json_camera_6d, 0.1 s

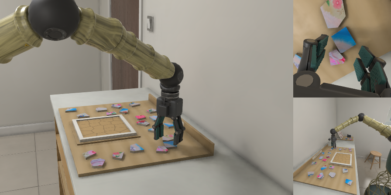R 79 142 1195, -2 96 29, 83 17 -52, 67. Camera 1342, 2 -96 -29
{"arm": {"position": [0.079, 0.142, 1.195], "rotation": [0.550, -0.235, 0.801, 0.835, 0.174, -0.522], "gripper": 0.067}}

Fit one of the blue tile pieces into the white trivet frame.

{"arm": {"position": [0.081, 0.146, 1.201], "rotation": [0.547, -0.234, 0.804, 0.837, 0.174, -0.519], "gripper": 0.067}}
